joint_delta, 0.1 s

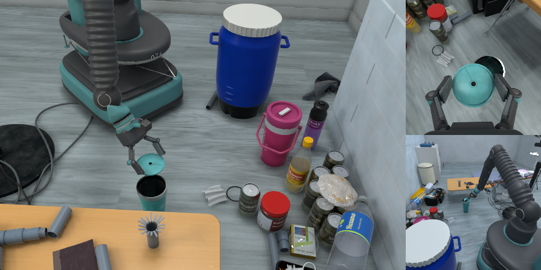R joints 37 52 104 96 29 40, 638 -291 231, 61 15 -78, 23 -97 0, 85. Torso joints 59. Camera 1256 -694 1015, -52 52 -68, 68 73 3

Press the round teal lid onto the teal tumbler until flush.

R518519455445498552490
